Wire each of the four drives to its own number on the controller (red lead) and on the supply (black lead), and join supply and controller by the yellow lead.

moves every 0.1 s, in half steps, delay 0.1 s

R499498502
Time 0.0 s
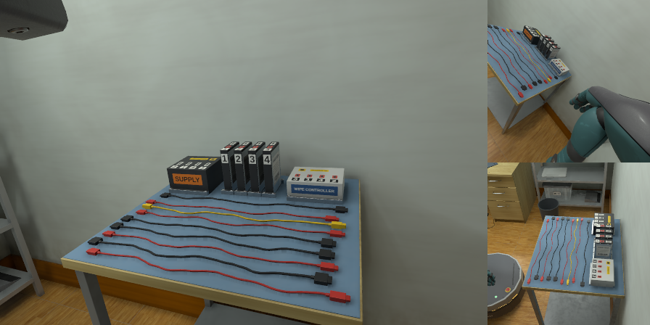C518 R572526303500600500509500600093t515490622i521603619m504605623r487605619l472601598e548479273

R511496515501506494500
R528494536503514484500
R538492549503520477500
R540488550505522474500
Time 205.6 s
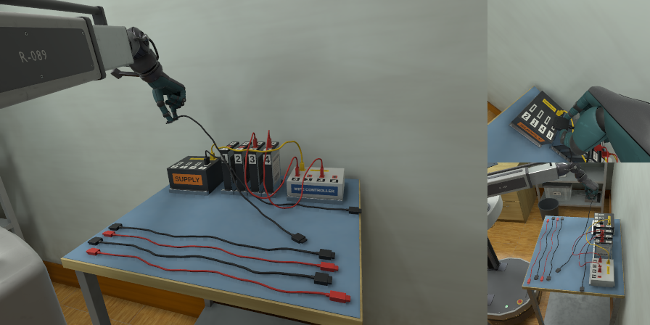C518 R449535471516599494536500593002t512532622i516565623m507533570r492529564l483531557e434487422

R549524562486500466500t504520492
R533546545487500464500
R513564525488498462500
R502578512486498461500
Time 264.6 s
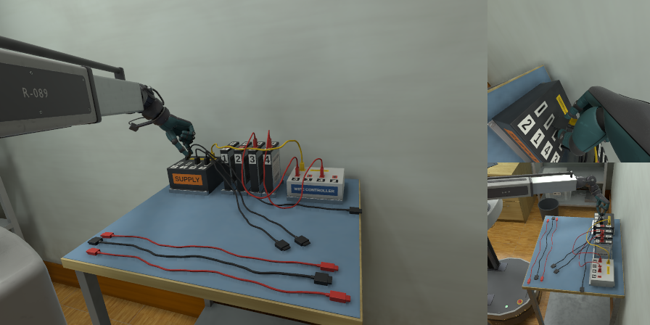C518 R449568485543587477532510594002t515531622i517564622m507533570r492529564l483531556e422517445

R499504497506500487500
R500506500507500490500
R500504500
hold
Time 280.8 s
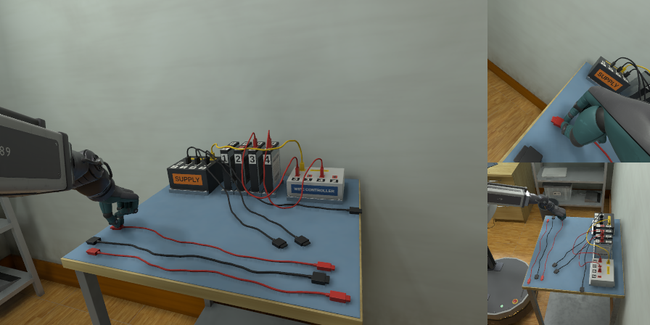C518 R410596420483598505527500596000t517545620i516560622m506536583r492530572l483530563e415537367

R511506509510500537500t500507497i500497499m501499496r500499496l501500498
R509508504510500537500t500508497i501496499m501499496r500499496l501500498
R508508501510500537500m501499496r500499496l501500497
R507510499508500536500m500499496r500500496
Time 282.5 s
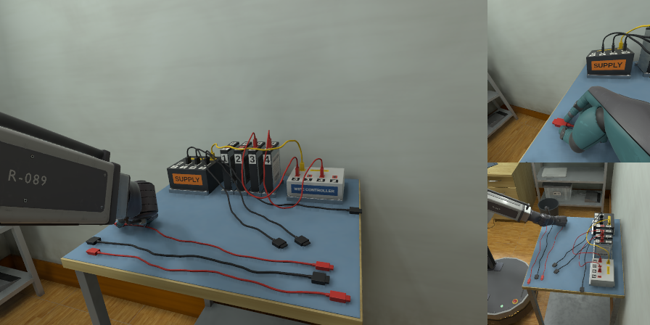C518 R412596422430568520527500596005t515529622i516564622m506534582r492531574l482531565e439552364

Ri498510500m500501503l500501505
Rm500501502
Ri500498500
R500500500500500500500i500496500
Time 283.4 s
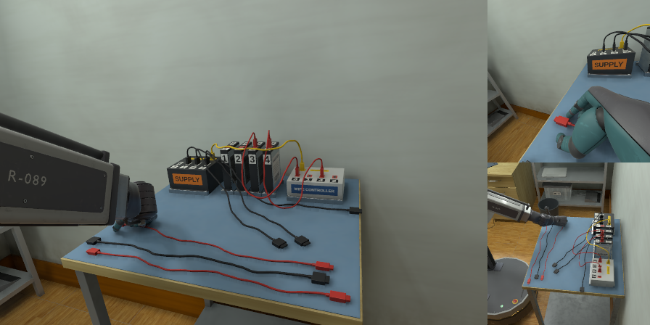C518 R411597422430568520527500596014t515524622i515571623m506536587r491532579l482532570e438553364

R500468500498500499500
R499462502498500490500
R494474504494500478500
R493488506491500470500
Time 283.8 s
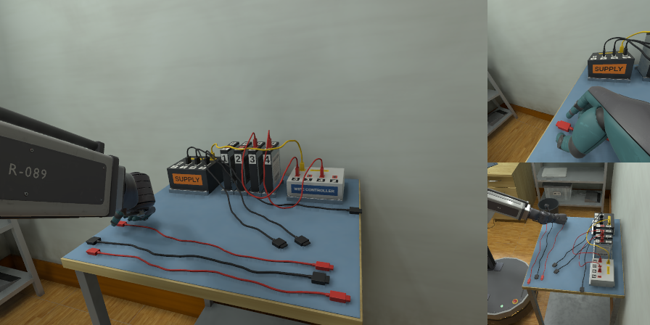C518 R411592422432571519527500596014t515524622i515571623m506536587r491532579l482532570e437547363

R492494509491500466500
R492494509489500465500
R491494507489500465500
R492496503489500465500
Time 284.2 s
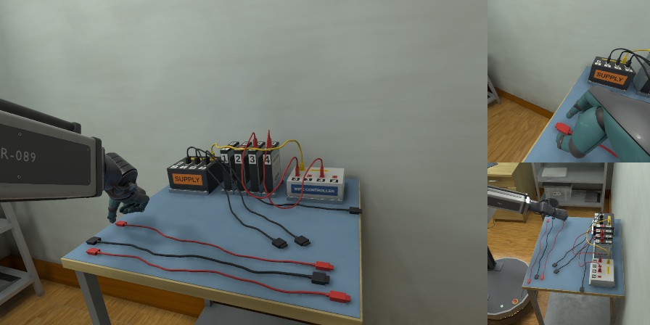C518 R409590424454588512527501596014t515524622i515571623m506536587r491532579l482532570e426537367

R493496501491500466500
R492498503491500466500
R491498505490500463500
R493498506490500463500
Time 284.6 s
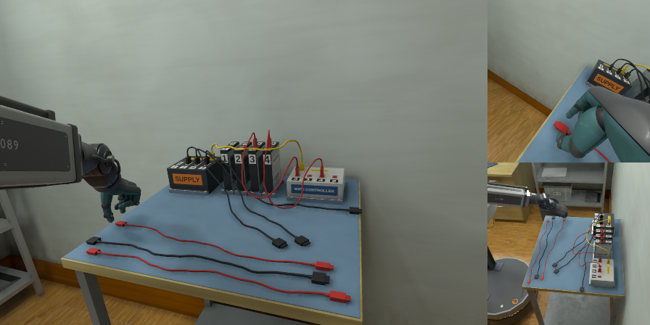C518 R408590424479598505527500596014t515524622i515571623m506536587r491532579l482532570e415533370

R493498506489500465500
R491498505489500465500
R491498505492500464500
R491498505491500466500
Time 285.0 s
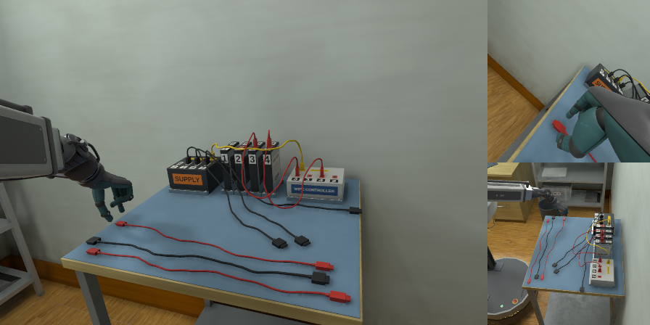C518 R407589424503600498527501596014t515524622i515571623m506536587r491532579l482532570e406531374

R491500505489500465500
R491500507489500465500
R491500507489500465500
R491500505489500465500
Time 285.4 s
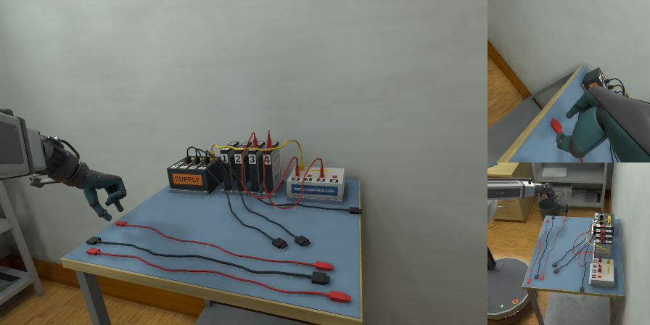C518 R405589425530595491528500596014t515524622i515571623m506536587r491532579l482532570e393533379

R491502505489500465500
R491502505491500466500
R491504505491500466500
R491504505489500465500
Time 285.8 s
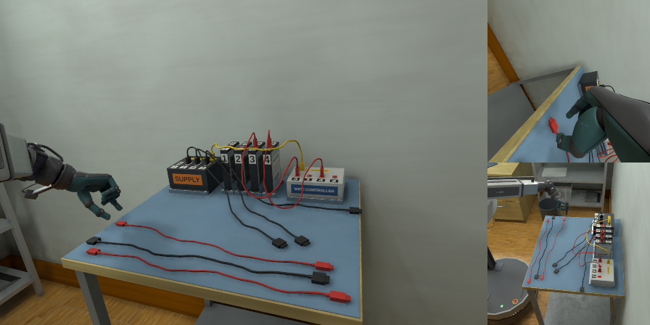C518 R404589426557581484528499596014t515524622i515571623m506536587r491532579l482532570e378539385

R491504505488500467500
R496502505490500472500
R497502503494500478500
R499502502496500485500
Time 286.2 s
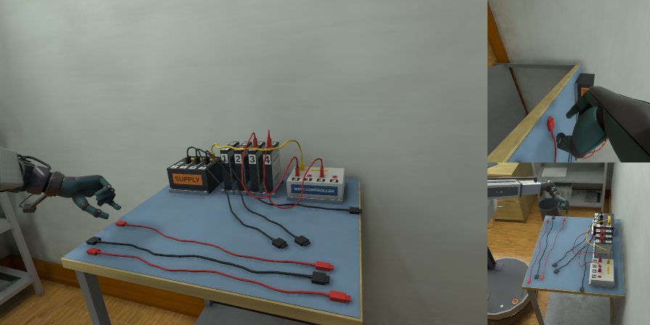C518 R402589426574564479528500596014t515524622i515571623m506536587r491532579l482532570e370546389

hold
hold
hold
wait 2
R517514501500506500500t500501500i500496500
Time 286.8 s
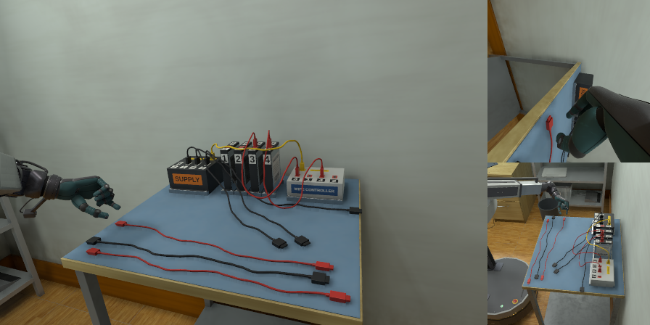C518 R402589426577560478528500596014t515524622i515571623m506536587r491532579l482532570e369547389

R530528500500512500500t500506498i501491499m500499499r500499498l500500499
R529534499500512500500t500502500i500497500m499500500r500499499l500500501
R522532499499510502500t500502500i500497500l500500501
R513528499t501505499i501495499m500500499r500499498l500500499
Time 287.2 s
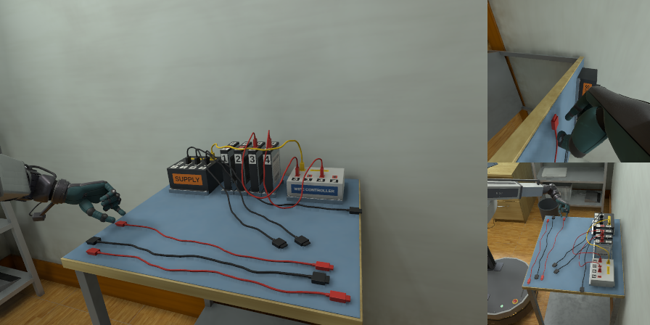C518 R406594426575560473534500594007t515528621i515565623m506536586r492531578l482532570e371551392

R504520500500502500500t500501500i500501500m500500501r500500499l500501501
R502512501
Rm500500501r500500501
Rt502497501
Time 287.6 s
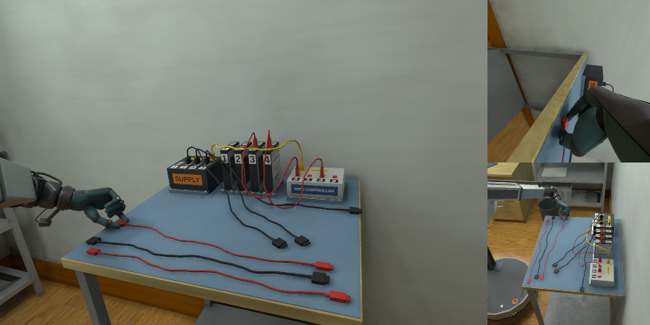C518 R408598426574560471537500593004t514530621i516564622m506536587r492531578l482532570e372555393

Ri499505501
Rt502500501
R504504502501500503500t502504501i500499500r500500499
R504504500502500505500i501496500
R504504500501498507500t502506500i501495499
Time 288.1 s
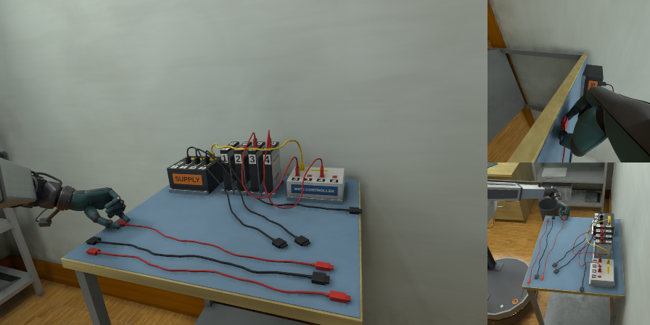C518 R408598426574561471537500593005t513530622i515566623m506536587r492531579l482533571e373554393

R504502500501498507500t503507499i501495499
R503504499503500508500
R503504499503500508500t502505500i500499500
R504500500503500512500t502505500
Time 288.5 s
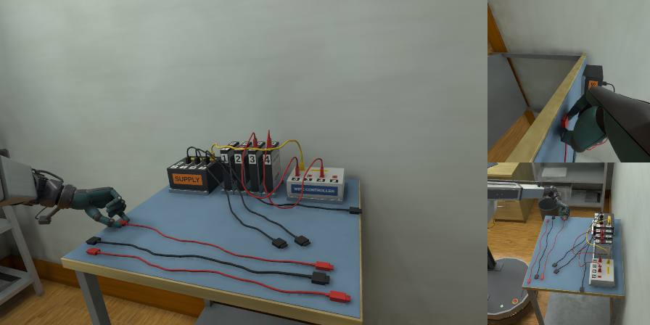C518 R408598426571565473536499593001t513535622i515566622m506536587r492531579l482533571e374553391

R504496500506500518500
R506494501509500525500t503502499i500501500
R507494499512500533500t503507497i500495499m500499498r500500498l501499499
R507494499515500537500t503509496i501492498m500498496r500499496l501499496
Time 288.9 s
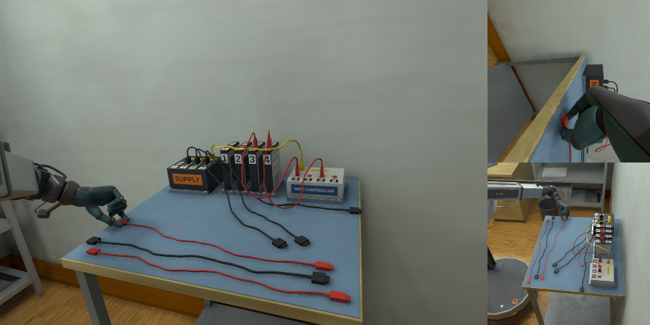C518 R408597426562574476536500593000t513537623i515566623m506536587r492531579l482533571e378548390

R507494499515500537500t502504498i501495499l502499496
R507494499513498536500m501498496r500499496l501499496
R509496499515498537500t501504499m501498496r500499496l501499496
R510498498516500535500i500497500m500498496r500499496
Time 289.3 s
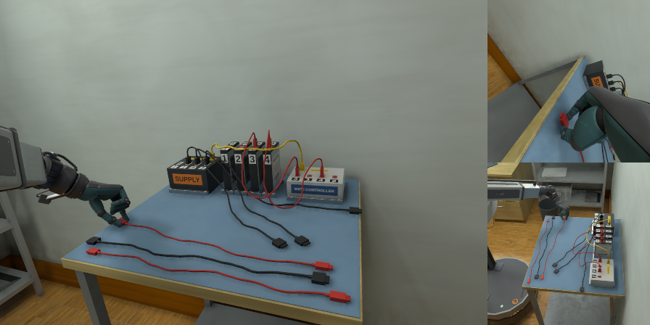C518 R408597426540590484536501593000t514537621i516565622m506535584r492530575l483531566e389541384

R508498497514500534500m500499496r500499496l501500498
R510498498513500536500
R510498498513500536500t500505499i501495499m500500497r500500497l501501499
R510500498513500536500m500500497r500500497
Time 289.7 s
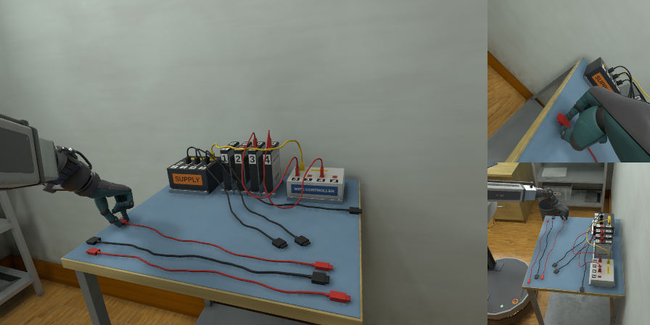C518 R409597425514599494536500593000t514538622i515565623m507533580r492529571l483531563e401538378

R507502499515500537500i501495499
R507500499515498537500t500507498i501494499m500500498r500500497
R510500498513498536500t500506498
R510502498513500536500t500505498i500495499
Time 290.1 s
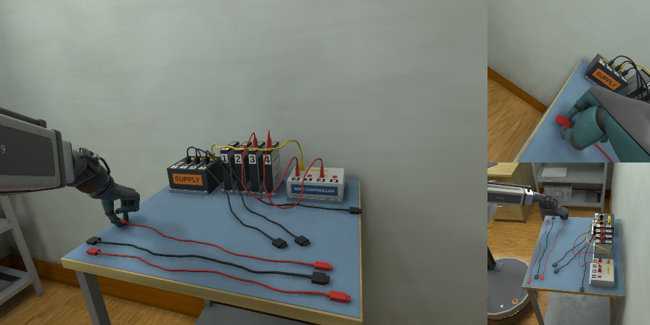C518 R409597425486599505535500594000t514538622i516565623m507534577r492529570l483531562e413538372

R509502499513500536500
R507504499513500536500i501494499
R507504499513500536500t501507498i501493499m500499498l501500500
R507506499513500536500t501508498i501491499m500499497r500500496l500500499
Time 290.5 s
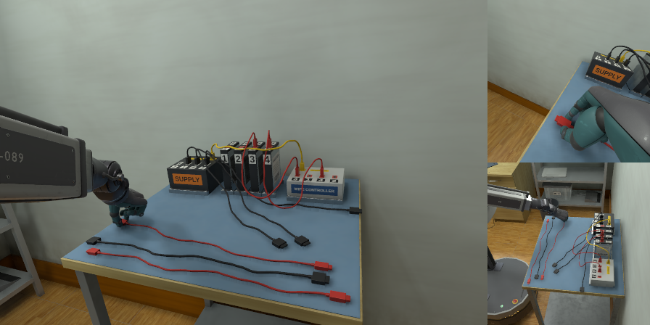C518 R410597425461591514535501594000t513538622i515565622m507534577r492530569l483531561e423542368

R507506499515500537500t501509497i501490498m500499496l500500498
R504506500515500537500t501510497i502489498m500499496r500499496l500500498
R504506502512500533500t501511496i502488498r500500496l501500498
R504504502508500521500m500500498
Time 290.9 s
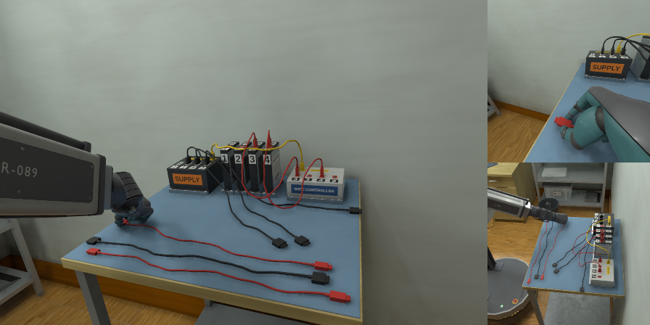C518 R410597425438575523535500594000t514538622i516565623m507533573r492529566l483531559e432549365

R499502502503498508500m500500498l501500499
Rr499500498
hold
hold
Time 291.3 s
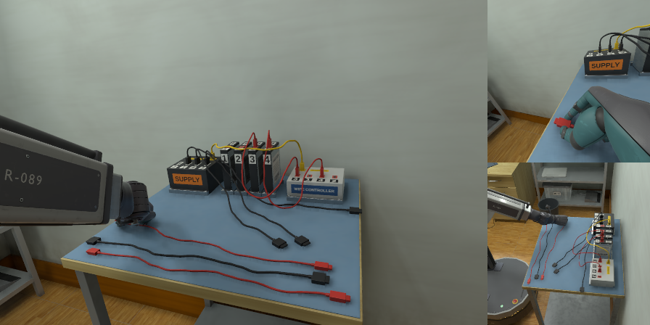C518 R410597425432568525534500594000t514538622i516564623m507532570r492529564l483531557e435552364

hold
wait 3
R502474501t501514494i501487497
R505446504t501517493i502484496
R516426513496500494500t502513495i501490498
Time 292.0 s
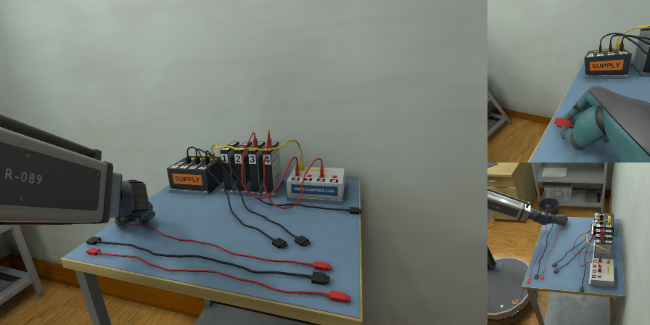C518 R410593425431568525534500594000t512538622i516563622m507532570r492529564l483531557e435547364

R530416526493500486500t503515494i502488497
R543416538492502479500t504516493i502486496
R549420543489502474500t504518492i502484495
R554420547488502471500t504517493
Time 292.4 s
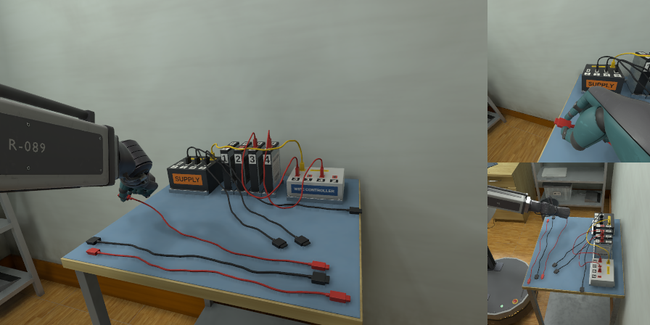C518 R416577430439576522535501594000t512538622i516564622m507532570r492529564l483531557e437533369

R556420548488502471500i502483495
R556422548488502471500
R556422548488502471500
R555422550488502471500
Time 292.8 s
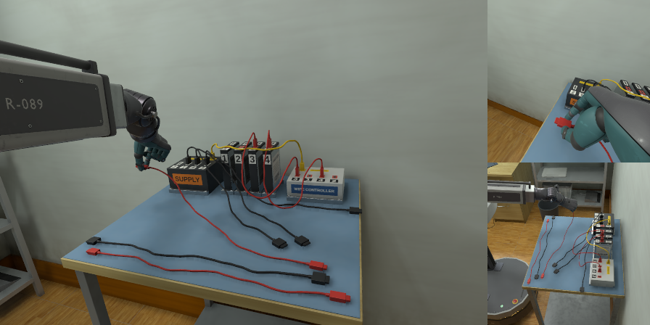C518 R428560440457589515536502593000t512539621i516564622m507532570r492529564l483531557e439513381

R556424548488502471500
R554422547488500473500
R553424549488500473500
R553426549488502471500
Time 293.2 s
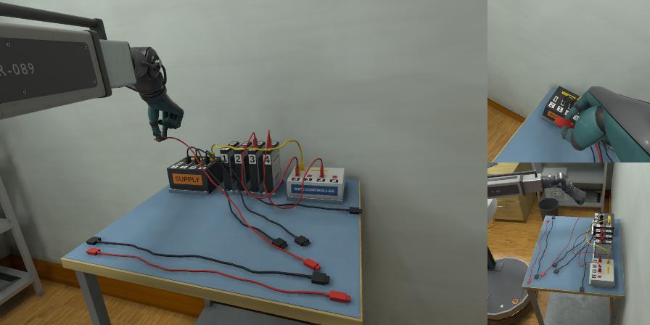C518 R441543450477597506538503593000t512539622i516564622m507532570r492529564l483531557e442495395

R550428545488502471500
R544438539489500476500
R535452530493500482500
R521474518496500489500
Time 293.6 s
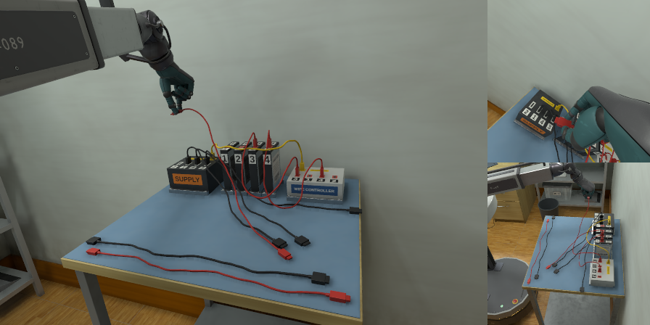C518 R452527459497600497539503592000t512539622i516564622m507532570r492529564l483531557e443480409

hold
hold
hold
Rt505517493
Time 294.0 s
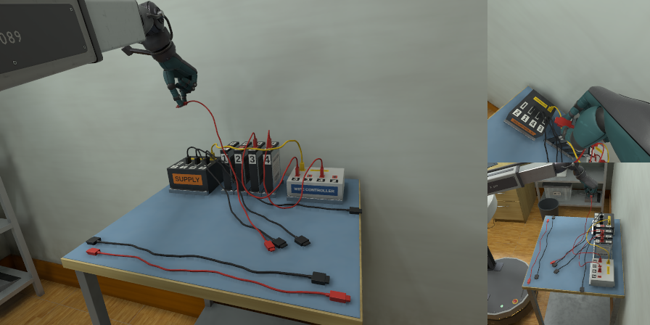C518 R455524462502600495539503592000t512539622i516564622m507532570r492529564l483531557e443477412

B503500500
B513500500
B524500500
B527500500
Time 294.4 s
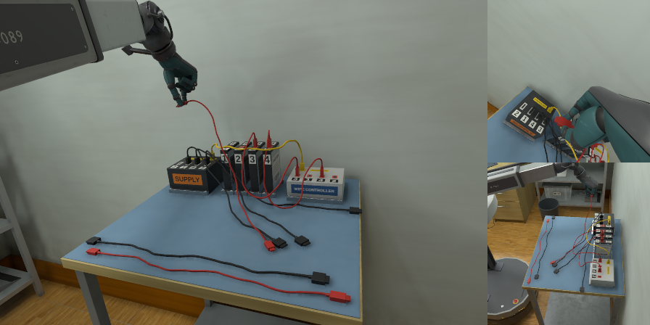C518 R455523463502600496539503592000t513539622i516564622m507532570r492529564l483531557e444477414

B518500500
hold
R498492490
hold
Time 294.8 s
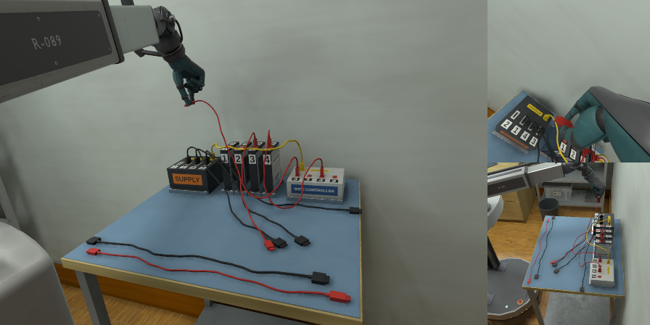C518 R459525472502600495539504592000t514539622i516564622m507532570r492529564l483531557e447477422

hold
hold
hold
hold
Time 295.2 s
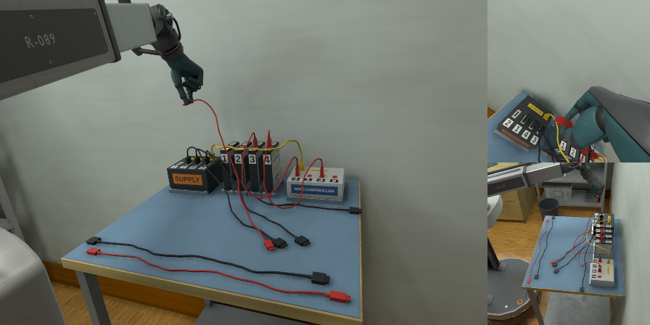C518 R458524471502600496539503592000t514538622i516564622m507532570r492529564l483531557e446477422

hold
hold
hold
R502498501
hold
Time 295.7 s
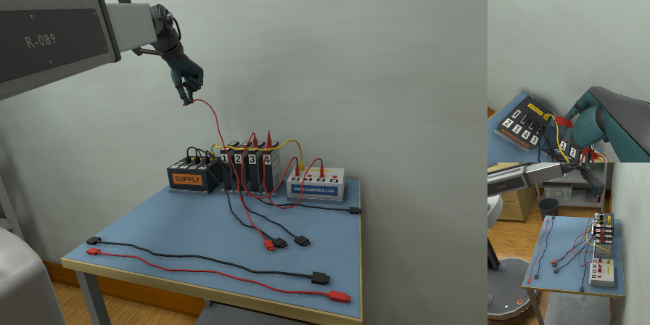C518 R458524471502600496539503592000t514538622i516564622m507532570r492529564l483531557e446477422

hold
R507500499t503517493
R534502491498500495500
R565502480495500487500
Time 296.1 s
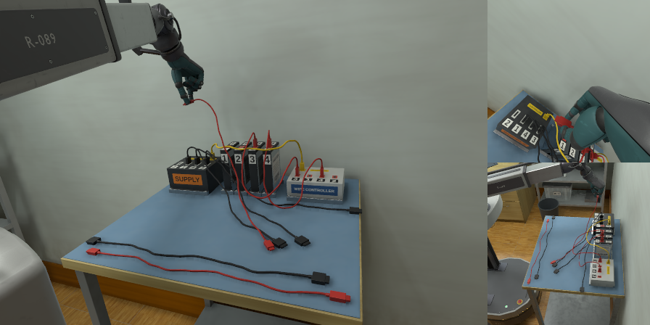C518 R461524470504600495539503592000t514538622i516564622m507532570r492529564l483531557e448477421

R587504474492502483500
R597506472491502481500
R599508473491500476500
R595516477489500474500
